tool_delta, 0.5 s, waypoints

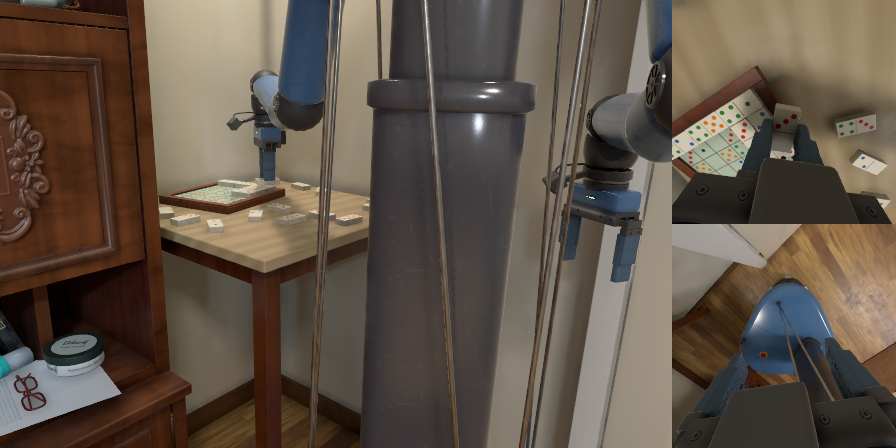R 415 265 772, 0 100 0, 36 0 -93, 94. L -172 228 1309, 0 100 -1, 36 -1 -93, 28. Base. Camera 1078, 1 26 96, 100 -2 0

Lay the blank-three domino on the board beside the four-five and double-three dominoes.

R500500500 L444422505501499588494 B500500500
